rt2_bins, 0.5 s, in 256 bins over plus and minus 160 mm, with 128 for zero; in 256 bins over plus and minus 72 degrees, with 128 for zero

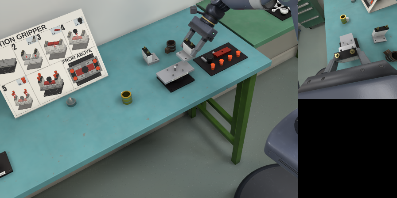R 593 124 132, 10 70 -71, 99 -15 0, 58. Base. Camera -203 880 1030, 57 -38 -73, -63 -77 -9

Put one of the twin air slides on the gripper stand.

0 132 139 99 128 127 128 144 128 128 128
